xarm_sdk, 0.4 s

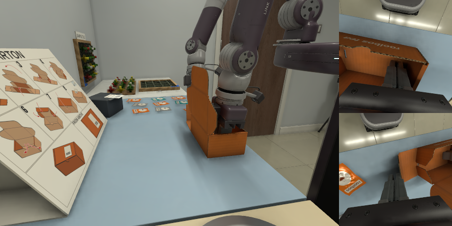R 432 -181 54, 7 35 -93, 1 94 35, 6. L 438 46 15, 7 -7 -100, 2 100 -7, 6. Base. Camera 640 441 258, -16 -93 -34, -99 17 -2
right.set_servo_cartesian([431.6, -180.8, 53.7, 159.4, 3.4, 178.1])
right.set_gripper_position(53)
left.set_servo_cartesian([438.4, 46.2, 14.7, -176.2, 4.2, 179.3])
left.set_gripper_position(56)
base.move(0.0, 0.0, 0.0)

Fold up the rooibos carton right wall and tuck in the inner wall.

right.set_servo_cartesian([431.7, -128.5, 91.7, 155.3, 3.9, 177.8])
right.set_gripper_position(72)
left.set_servo_cartesian([438.8, 44.8, 7.8, -176.1, 4.2, 179.3])
left.set_gripper_position(72)
base.move(0.0, 0.1, 0.0)
